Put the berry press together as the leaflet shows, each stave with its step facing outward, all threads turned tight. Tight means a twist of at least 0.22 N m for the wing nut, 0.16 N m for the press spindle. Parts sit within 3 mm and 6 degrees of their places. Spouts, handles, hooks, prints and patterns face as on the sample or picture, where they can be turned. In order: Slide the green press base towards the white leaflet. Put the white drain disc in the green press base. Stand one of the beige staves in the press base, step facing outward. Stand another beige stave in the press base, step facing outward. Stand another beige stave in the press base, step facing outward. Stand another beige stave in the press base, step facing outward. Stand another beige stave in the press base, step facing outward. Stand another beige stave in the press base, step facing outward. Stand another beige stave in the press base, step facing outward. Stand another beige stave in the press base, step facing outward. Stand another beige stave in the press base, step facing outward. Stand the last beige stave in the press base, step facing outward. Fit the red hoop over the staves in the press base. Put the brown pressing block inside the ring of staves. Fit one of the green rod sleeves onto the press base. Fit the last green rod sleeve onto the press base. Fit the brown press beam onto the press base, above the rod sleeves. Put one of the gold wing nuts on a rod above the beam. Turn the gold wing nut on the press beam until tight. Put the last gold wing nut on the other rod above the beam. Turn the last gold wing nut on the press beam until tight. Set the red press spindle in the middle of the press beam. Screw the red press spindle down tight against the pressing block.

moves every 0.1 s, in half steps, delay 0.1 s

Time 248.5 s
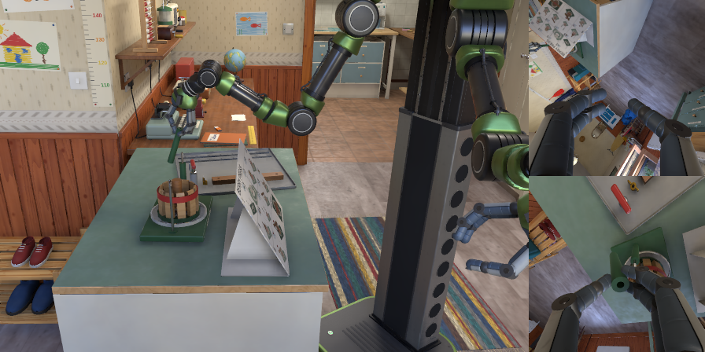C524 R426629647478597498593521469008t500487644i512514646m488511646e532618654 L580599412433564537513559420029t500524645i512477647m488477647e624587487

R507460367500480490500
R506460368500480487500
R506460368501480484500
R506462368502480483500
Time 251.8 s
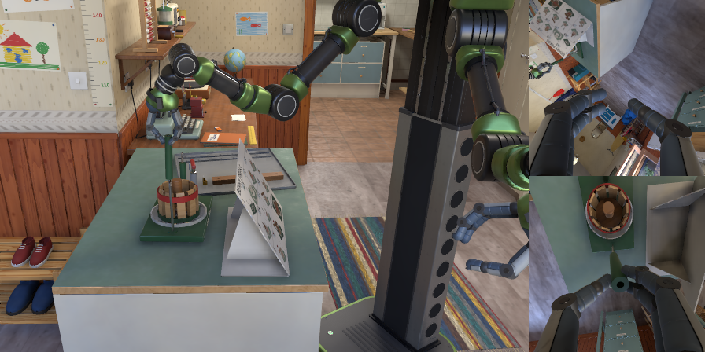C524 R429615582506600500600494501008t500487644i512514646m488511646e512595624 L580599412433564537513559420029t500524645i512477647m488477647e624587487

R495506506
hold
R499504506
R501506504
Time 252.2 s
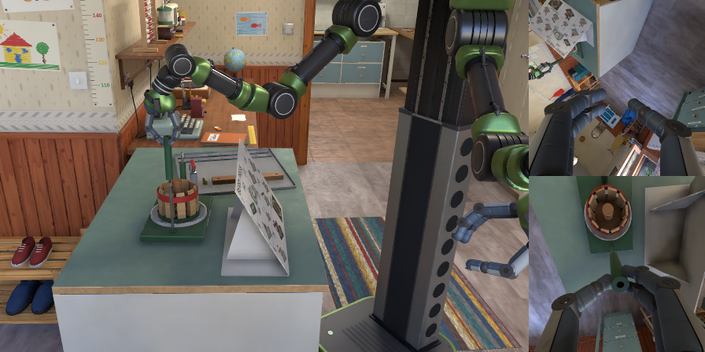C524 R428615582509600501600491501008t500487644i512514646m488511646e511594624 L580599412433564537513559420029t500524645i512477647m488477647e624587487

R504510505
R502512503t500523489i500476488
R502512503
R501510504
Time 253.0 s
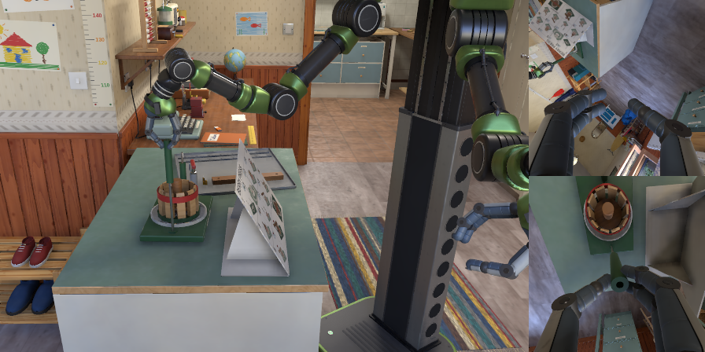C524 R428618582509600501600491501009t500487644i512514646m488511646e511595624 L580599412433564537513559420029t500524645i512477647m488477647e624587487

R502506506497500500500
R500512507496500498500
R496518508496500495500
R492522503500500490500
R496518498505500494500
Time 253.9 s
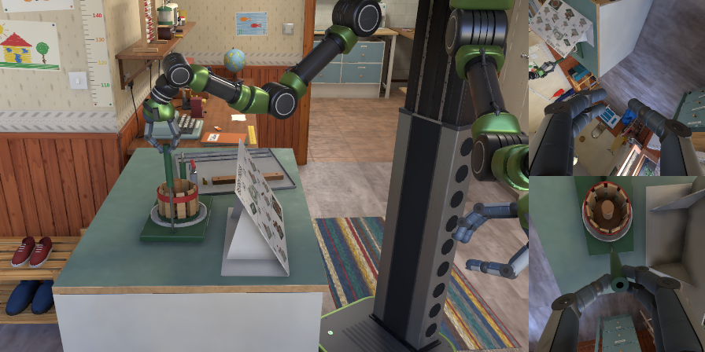C524 R428621581509600503600491501008t500487644i512514646m488511646e511594623 L580599412433564537513559420029t500524645i512477647m488477647e624587487

R503508520488500501500
R492504516490500493500
R489502508496500488500
R494502502502500493500
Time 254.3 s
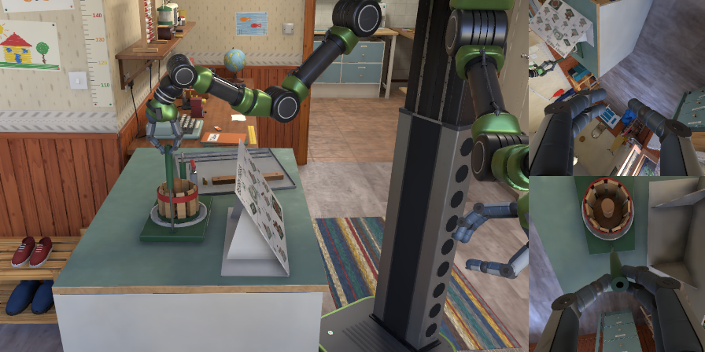C524 R428623583509600498600491501009t500486645i512514646m488511646e513597626 L580599412433564537513559420029t500524645i512477647m488477647e624587487

R503500498506500501500
hold
R507500500
hold
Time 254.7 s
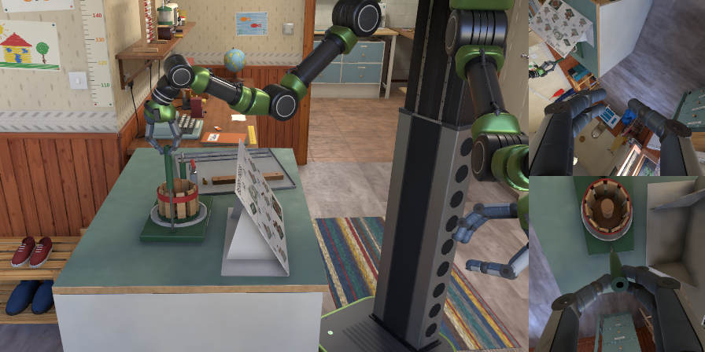C524 R428623582510600500600490501009t500486645i512514646m488511646e512596625 L580599412433564537513559420029t500524645i512477647m488477647e624587487

hold
hold
hold
R502514503
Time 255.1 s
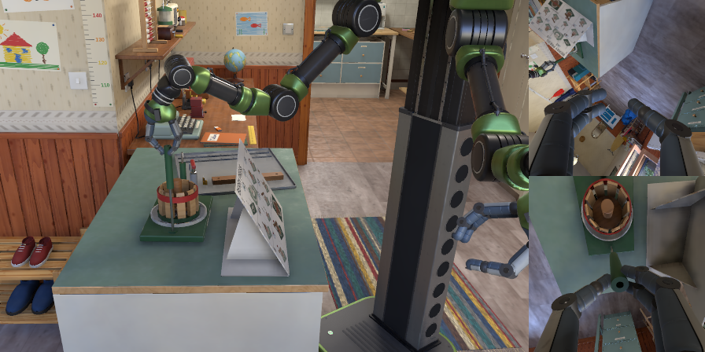C524 R428623582510600501600490501009t500486645i512514646m488511646e512596625 L580599412433564537513559420029t500524645i512477647m488477647e624587487

R502530503
R502556503
R501572504
R501584504
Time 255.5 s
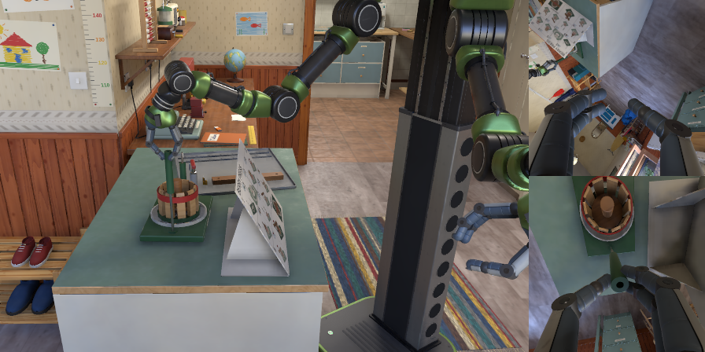C524 R428630582510600501600490501009t500486645i512514646m488511646e514598625 L580599412433564537513559420029t500524645i512477647m488477647e624587487

R501588504
R502590503501500502500
R502590503
R502590503
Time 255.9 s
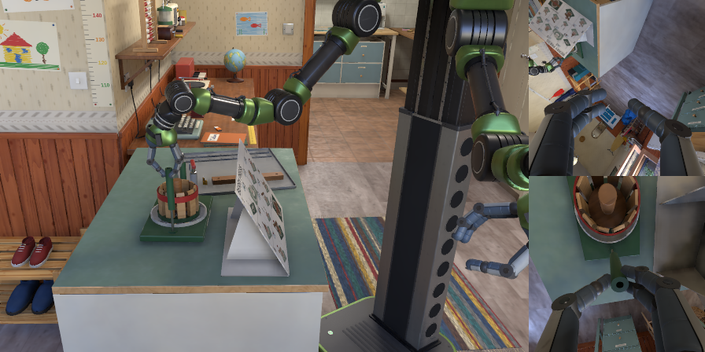C524 R428644582509600501600491501009t500486645i512514646m488511646e516600627 L580599412433564537513559420029t500524645i512477647m488477647e624587487

R504588505
R504574505
R502560503
R502540503
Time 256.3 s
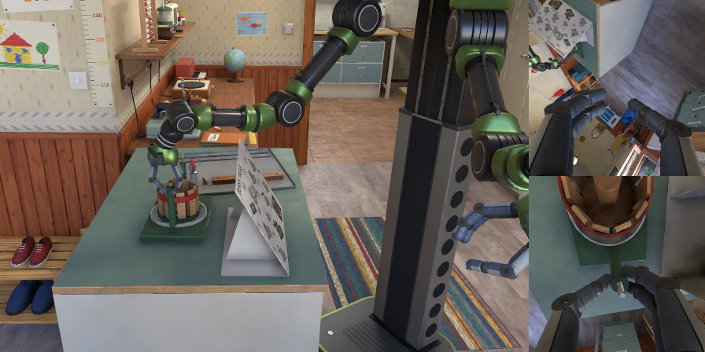C524 R428657582509600502600491501009t500486645i512514646m488511646e517602627 L580599412433564537513559420029t500524645i512477647m488477647e624587487

R502526503
hold
hold
hold
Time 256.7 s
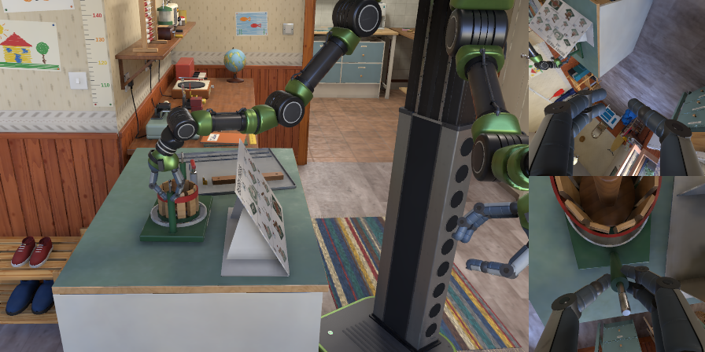C524 R428660582509600501600491501008t500486645i512514646m488511646e517601627 L580599412433564537513559420029t500524645i512477647m488477647e624587487

hold
Rt500518492i500482492m500483493
R502502503t500506498i500494498m500494498
Rt500499500i500501500m500501500
Rt500498500i500502500m500502500
R502496503t500497500i500503500m500503500
R504484505t500496500i500503500m500504500
R504464505t500487500i500512500m500515500
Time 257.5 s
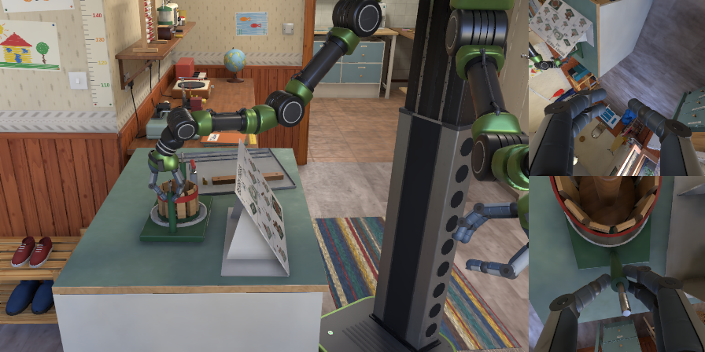C524 R428660582509600501600491501015t500483645i512517646m488514647e517602627 L580599412433564537513559420029t500524645i512477647m488477647e624587487

R502446506t500480501i500520500m500522500
R502432506i500517500m500519500
R504428509500502500500
R511438524500508500500t500496500
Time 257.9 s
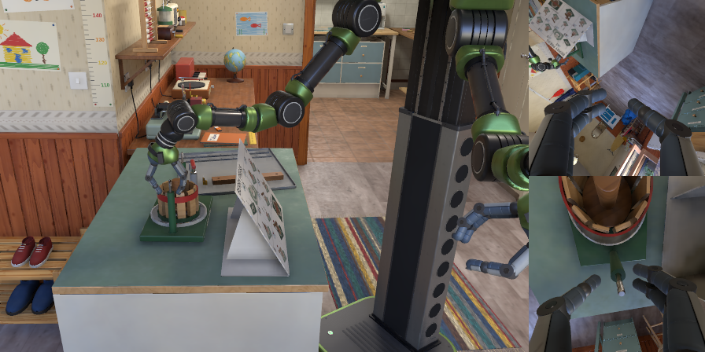C524 R428653582509600501600491501049t500466646i512533647m488532647e517602627 L580599412433564537513559420029t500524645i512477647m488477647e624587487

R521456544500514500500
R536482575500524500500
R550506603500532500500
R558524621501538502500
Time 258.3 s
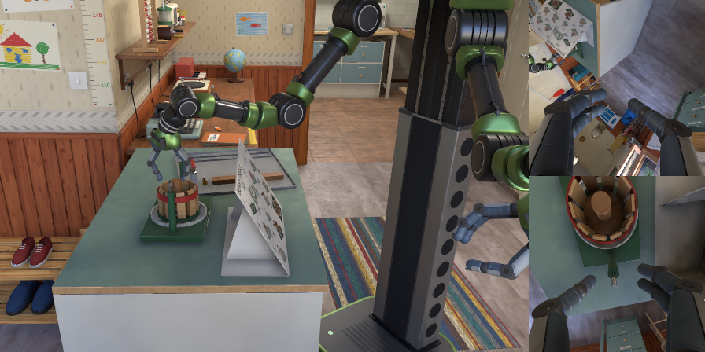C524 R431644588509600501599492494057t500462646i512537646m488537647e519604630 L580599412433564537513559420029t500524645i512477647m488477647e624587487

R562534629501540502500
R563540630501542502500
R563542630501542502500
R563544630501542502500
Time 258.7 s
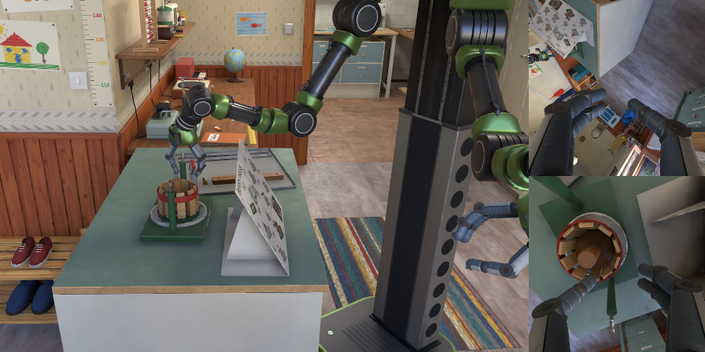C524 R440649607507600499596493473057t500462646i512537646m488537647e530615640 L580599412433564537513559420029t500524645i512477647m488477647e624587487

R563544630503542500500
R563544630503542500500
R563544630501542502500
R563546630501542502500
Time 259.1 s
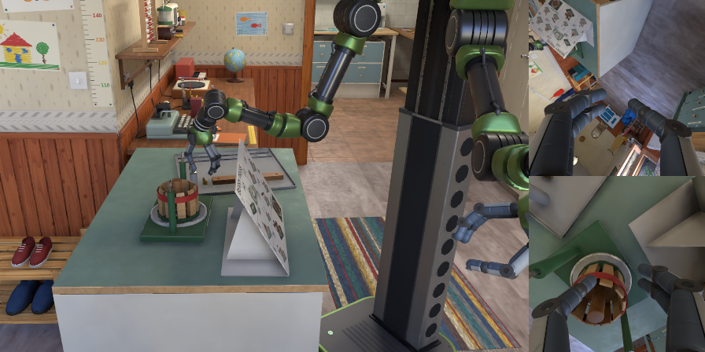C524 R450656628506600498587494450057t500462646i512537646m488537647e542622649 L580599412433564537513559420029t500524645i512477647m488477647e624587487

R562546629501542502500
R563546628501540502500
R563548628503540500500
R563548628503542500500
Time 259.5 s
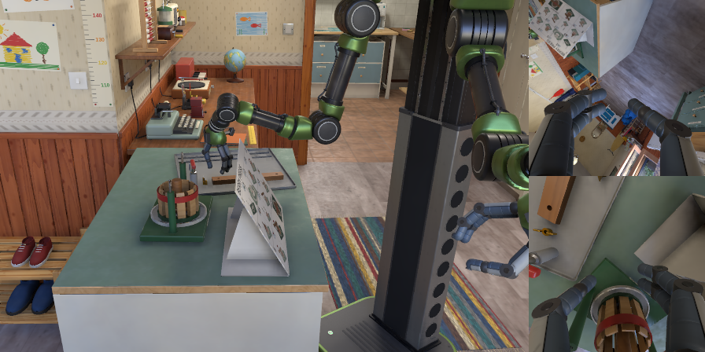C524 R461664652504600497571495429057t500462646i512537646m488537647e557626657 L580599412433564537513559420029t500524645i512477647m488477647e624587487

R562548629501542502500
R562548629501542502500
R562550629501542502500
R562552626503542500500
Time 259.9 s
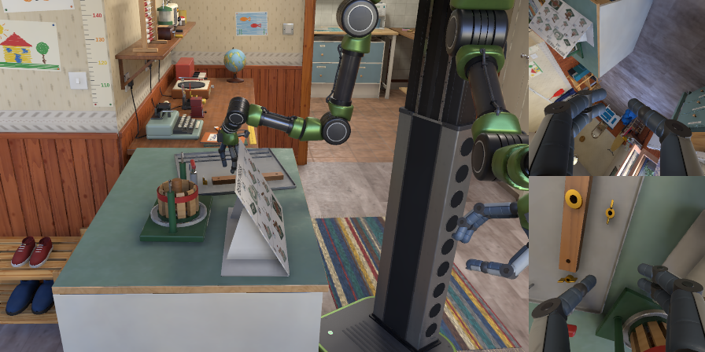C524 R471671672502600496552496415057t500462646i512537646m488537647e566628659 L580599412433564537513559420029t500524645i512477647m488477647e624587487

R560554623503540500500
R554556609501536502500
R544556592501530502500
R530548563501522502500
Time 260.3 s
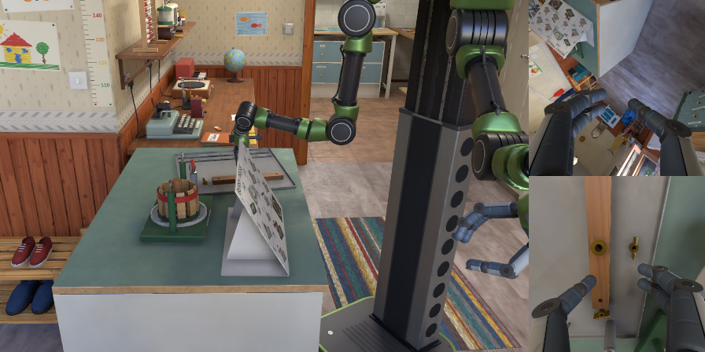C524 R481680691501600496532496405057t500462646i512537646m488537647e571628660 L580599412433564537513559420029t500524645i512477647m488477647e624587487

R518538537
hold
R503514508
hold
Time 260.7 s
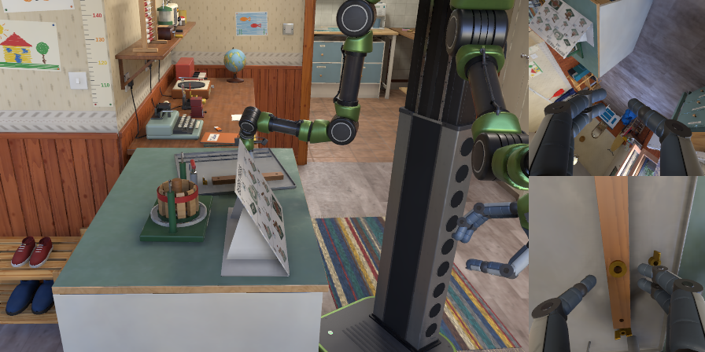C524 R483685697500600497525497403057t500462646i512537646m488537647e571628660 L580599412433564537513559420029t500524645i512477647m488477647e624587487

hold
hold
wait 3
R500504500
hold
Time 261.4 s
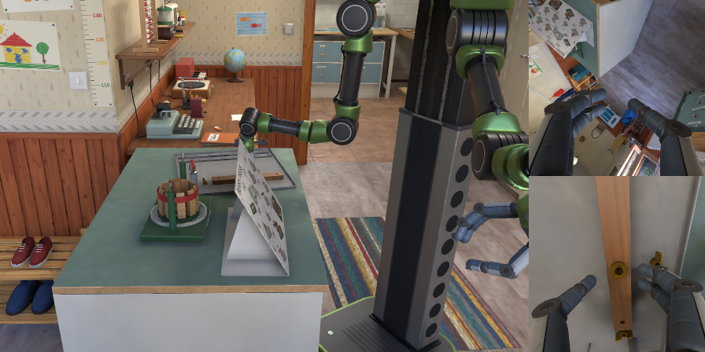C524 R483686697500600497525497403057t500462646i512537646m488537647e571628660 L580599412433564537513559420029t500524645i512477647m488477647e624587487

hold
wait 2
R502506503500502500500t500505500i500495500m500495500
R505510504
R508518501502502499500t500505500i500495500m500495500
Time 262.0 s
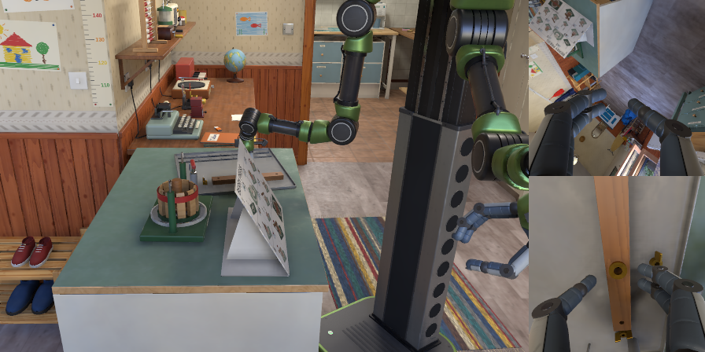C524 R483686697500600497525497403056t500463646i512536646m488536647e571628660 L580599412433564537513559420029t500524645i512477647m488477647e624587487

R508524501502502499500t500505500i500495500m500495500
R507532500t500506500i500495500m500494500
R504534502t500506500i500495500m500494500
R501528502t500506500i500495500m500494500
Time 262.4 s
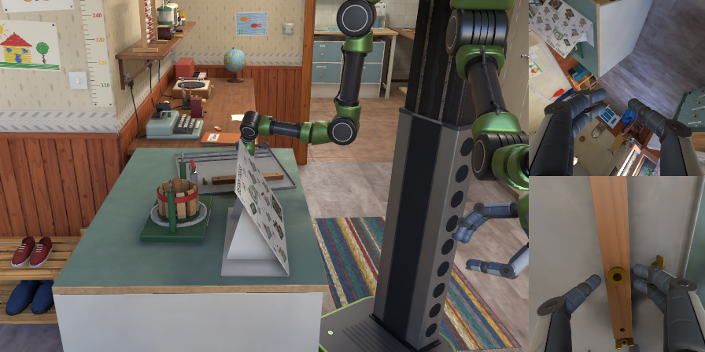C524 R485690697501600498523498403041t500471646i512529647m488528647e572628660 L580599412433564537513559420029t500524645i512477647m488477647e624587487

R500522503t500506500i500495500m500494500
Rt500501500i500495500m500499500
Rt500506498i500496499m500495498
Rt500517494i500488497m500487496
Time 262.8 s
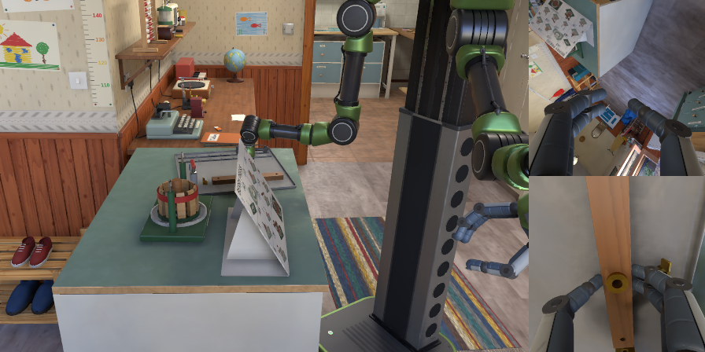C524 R485693697501600498523498403035t500474646i512526647m488526647e571628660 L580599412433564537513559420029t500524645i512477647m488477647e624587487

Rt500527488i500481493m500479492
Rt500529487i500478492m500477492
hold
R500500503
R501492502m500477492
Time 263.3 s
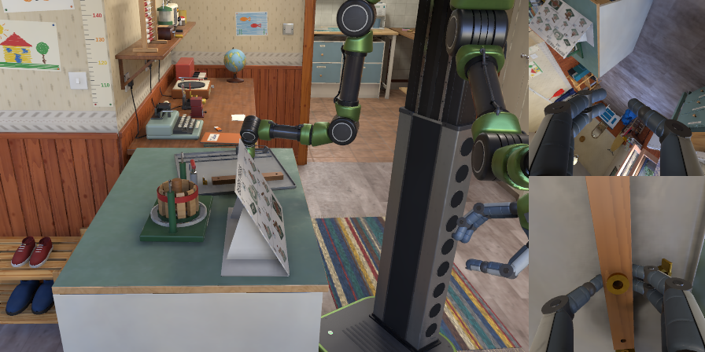C524 R485693697501600498523498403031t500476645i512525646m488525646e571628660 L580599412433564537513559420029t500524645i512477647m488477647e624587487

R499478498498498501500
R495460494500494503500
R483444478500482507500
R468430454502468513500
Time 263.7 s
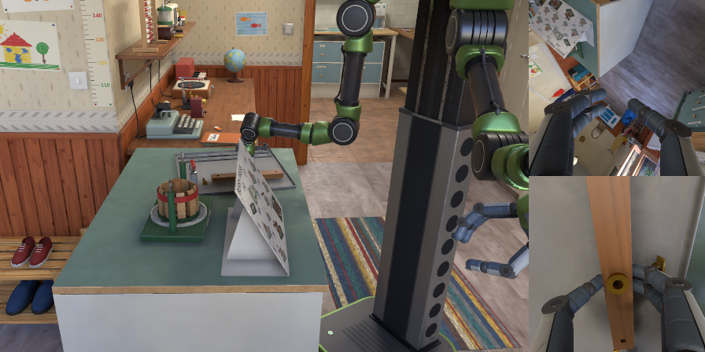C524 R484689696500600498525498403031t500476645i512525646m488525646e572628660 L580599412433564537513559420029t500524645i512477647m488477647e624587487

R456424431503454518500
R445422414504446519500
R439424406506442521500
R436426401506442521500
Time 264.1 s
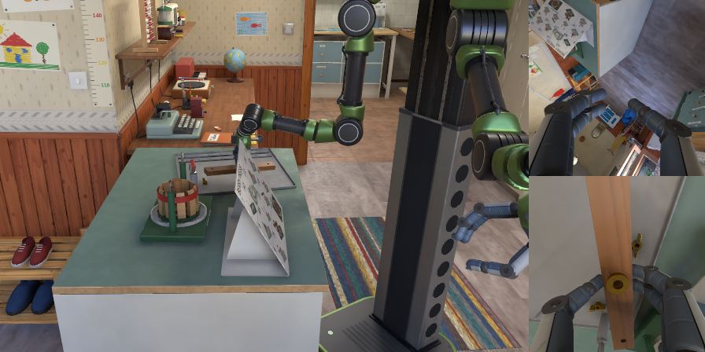C524 R476676684491600499548504412031t500476645i512525646m488525646e575628659 L580599412433564537513559420029t500524645i512477647m488477647e624587487

R433430398506444518500
R433430398505448516500
R430430397505450514500
R430430397504452509500
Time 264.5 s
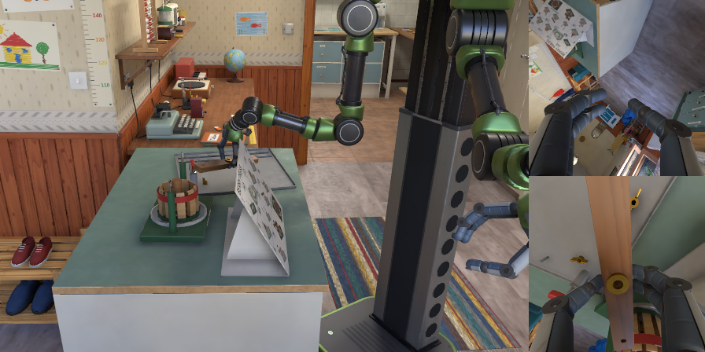C524 R464663665480598499574514434031t500476645i512525646m488525646e573628659 L580599412433564537513559420029t500524645i512477647m488477647e624587487

R430434397504454505500
R430434397504456502500
R429434396505456496500
R429434396504458492500
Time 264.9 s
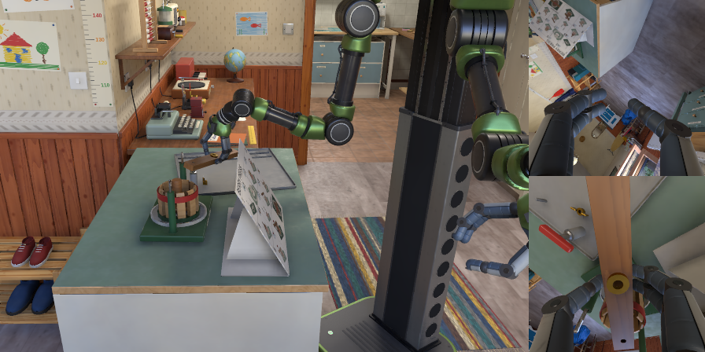C524 R454653650479598497587517453031t500476645i512525646m488525646e565628658 L580599412433564537513559420029t500524645i512477647m488477647e624587487

R428436394506458488500
R427438392505460484500
R426444391506460481500
R424452392507458480500
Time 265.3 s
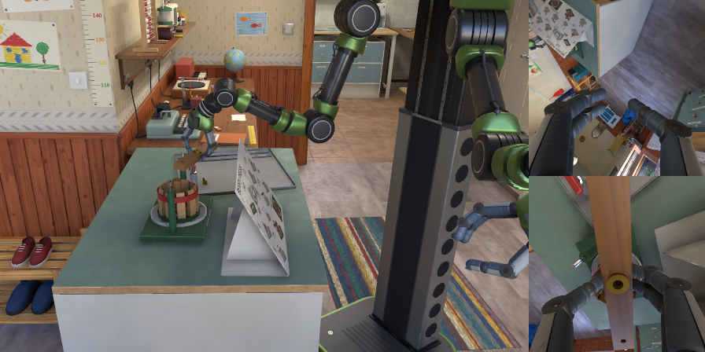C524 R442643632487599497596511475031t500476645i512525646m488525646e547624653 L580599412433564537513559420029t500524645i512477647m488477647e624587487

R431470402507462480500
R443492418507466482500
R461508442503476488500
R480516470
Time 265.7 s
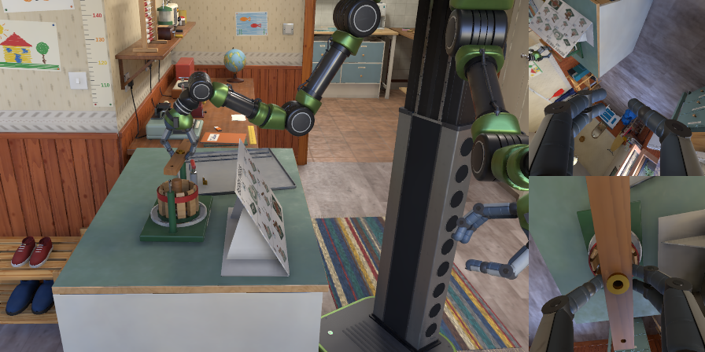C524 R430639614500600500600500498031t500476645i512525646m488525646e526613643 L580599412433564537513559420029t500524645i512477647m488477647e624587487

R492514489500494497500
hold
R500504503t500527489i500478492
hold
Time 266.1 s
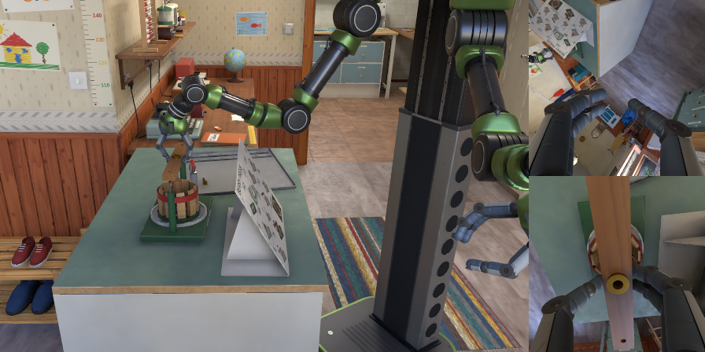C524 R429641612502600500600498501031t500476645i512525646m488525646e524612642 L580599412433564537513559420029t500524645i512477647m488477647e624587487

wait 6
R502498506
hold
hold
hold
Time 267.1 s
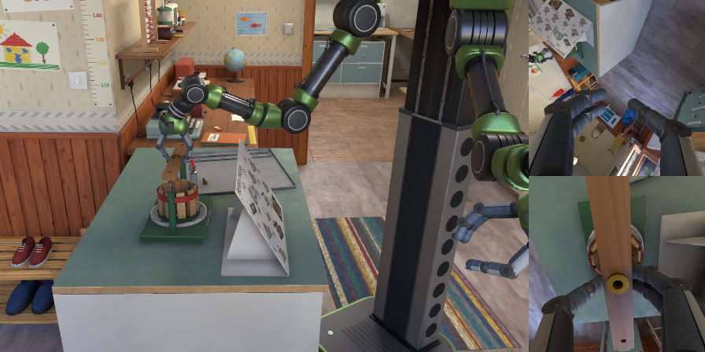C524 R429641613502600500600498501031t500476645i512525646m488525646e525612642 L580599412433564537513559420029t500524645i512477647m488477647e624587487

hold
R501502502
R501504502499500498500
R500506500
R498506501
R500508503
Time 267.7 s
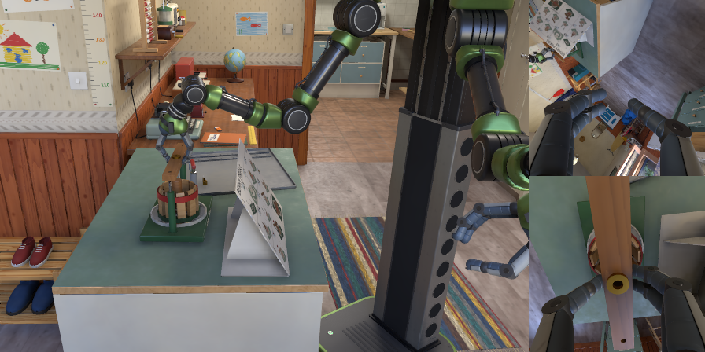C524 R429642612502600500600498501031t500476645i512525646m488525646e524612642 L580599412433564537513559420029t500524645i512477647m488477647e624587487

R500510503
R502512503
R502514503
R502514503
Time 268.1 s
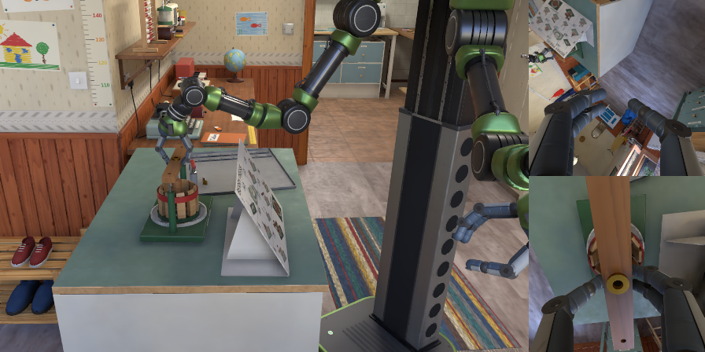C524 R429643612502600500600498501031t500476645i512525646m488525646e524612642 L580599412433564537513559420029t500524645i512477647m488477647e624587487

R501516504
R501516504
R501516504
R502514503
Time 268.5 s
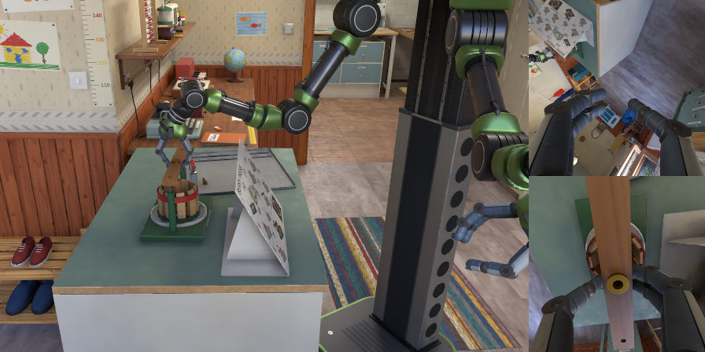C524 R429646612502600500600498501031t500476645i512525646m488525646e525613642 L580599412433564537513559420029t500524645i512477647m488477647e624587487

R502514503
R502514503
R501516504
R501516504
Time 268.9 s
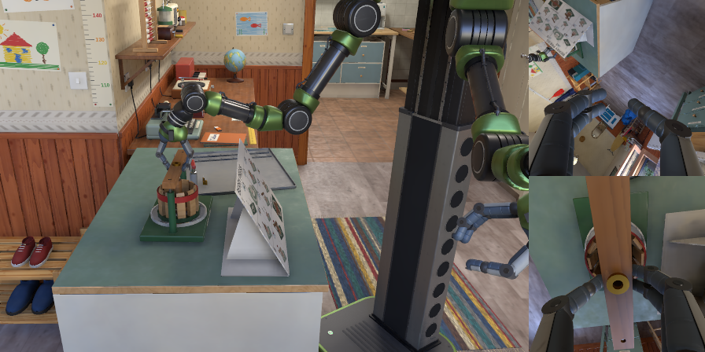C524 R429648612502600500600498501031t500476645i512525646m488525646e526613643 L580599412433564537513559420029t500524645i512477647m488477647e624587487

R502500503t500526489i500477491 L502500506
hold
hold
L499498506
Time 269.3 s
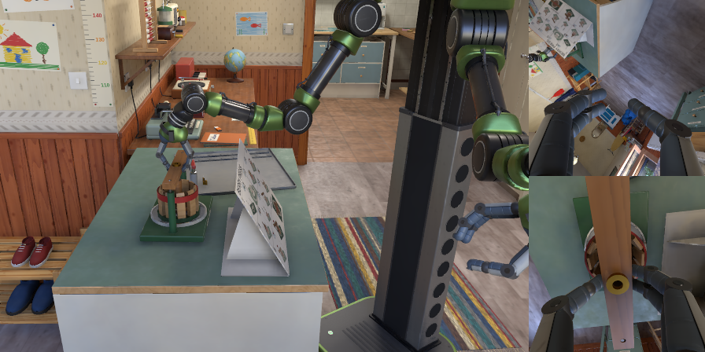C524 R429648612502600500600498501031t500476645i512525646m488525646e525613643 L580600412433564537513559420029t500524645i512477647m488477647e624587487

hold
hold
R501502504502498499500
R498504504
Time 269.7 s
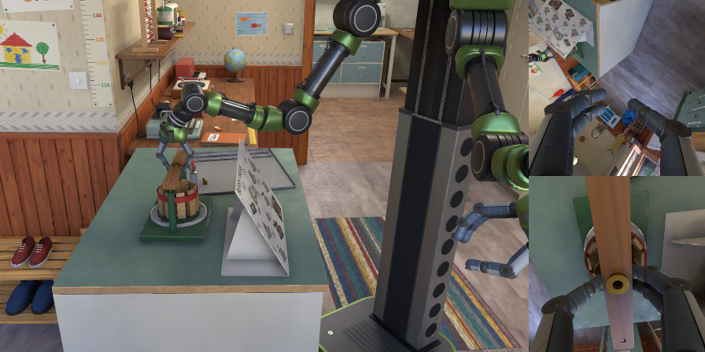C524 R429648612502600500600498501031t500476645i512525646m488525646e526613643 L580599412433564537513559420029t500524645i512477647m488477647e624587487

hold
R500504503
R503504500
R504504502
R505504504
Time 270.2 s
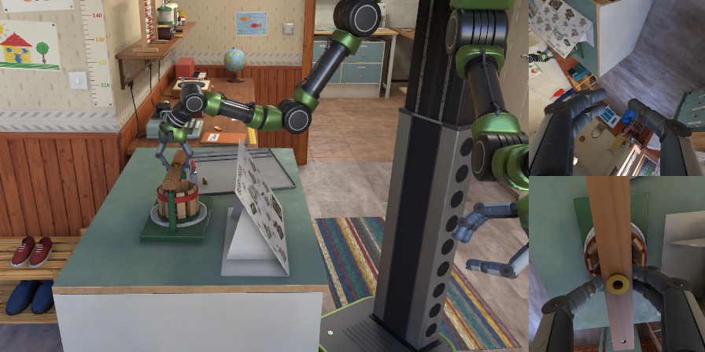C524 R429648612503600501600497501031t500476645i512525646m488525646e525612642 L580599412433564537513559420029t500524645i512477647m488477647e624587487

hold
R504504505
R502504506
R499504506
hold
R500502503
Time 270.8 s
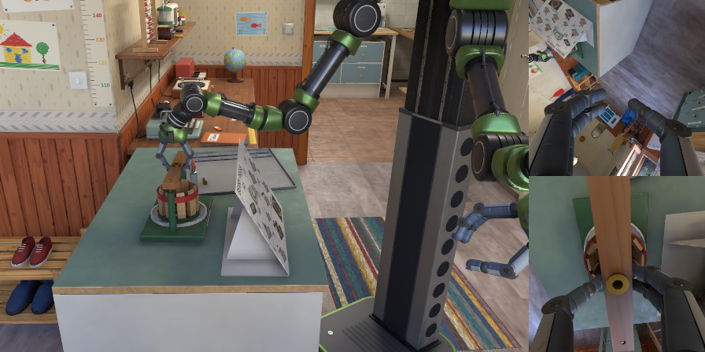C524 R429649612503600501600497501031t500476645i512525646m488525646e525613642 L580599412433564537513559420029t500524645i512477647m488477647e624587487

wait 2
R502500503
R502502503
R502504503
R502506503
R502510503
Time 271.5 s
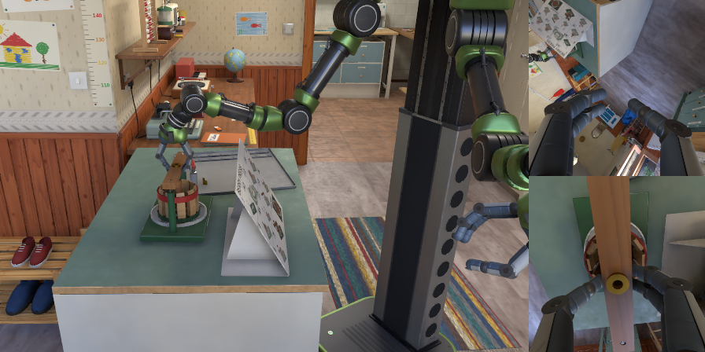C524 R429649612503600501600497501031t500476645i512525646m488525646e525613642 L580599412433564537513559420029t500524645i512477647m488477647e624587487

R502512503
R502514503
R501516502
R501518502
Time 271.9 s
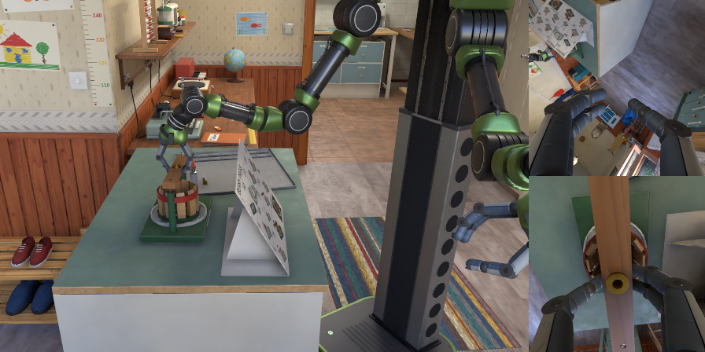C524 R429650612503600501600497501031t500476645i512525646m488525646e526613643 L580599412433564537513559420029t500524645i512477647m488477647e624587487

R501500502
L499500506
hold
hold
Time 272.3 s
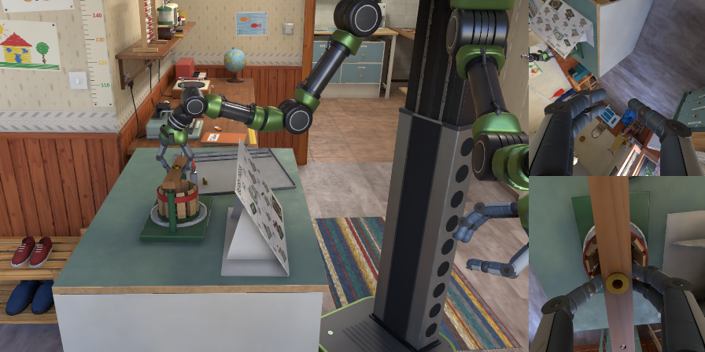C524 R429650612503600500600497501031t500476645i512525646m488525646e526613643 L580599412433564537513559420029t500524645i512477647m488477647e624587487

hold
hold
R501500502
R501500502501500502500
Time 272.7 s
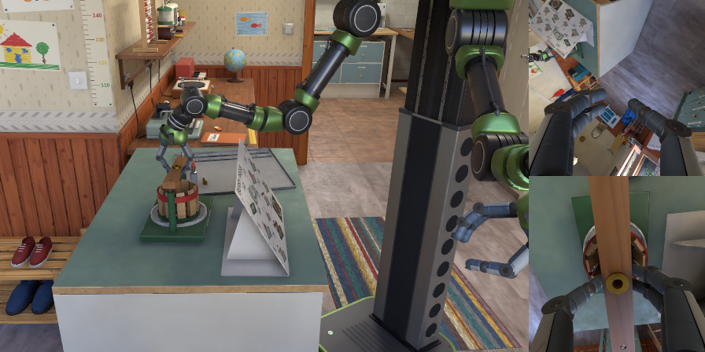C524 R429650612503600501600497501031t500476645i512525646m488525646e526613643 L580599412433564537513559420029t500524645i512477647m488477647e624587487

R500498500
hold
Rt500526490m500477492
R500500500
R500502500
R500508500
R500512500
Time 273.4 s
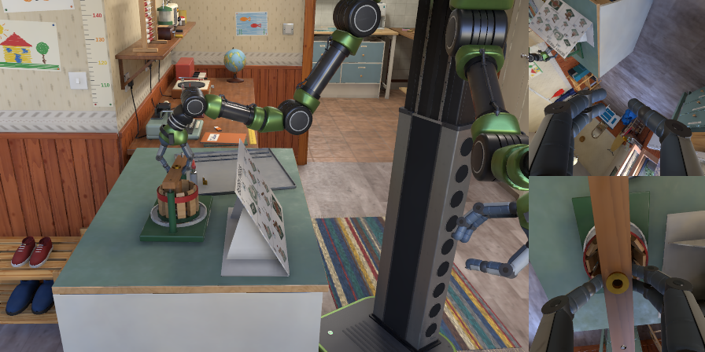C524 R429650612502600501600498501031t500476645i512525646m488525646e526613643 L580599412433564537513559420029t500524645i512477647m488477647e624587487

R501500502
L499500506
hold
hold
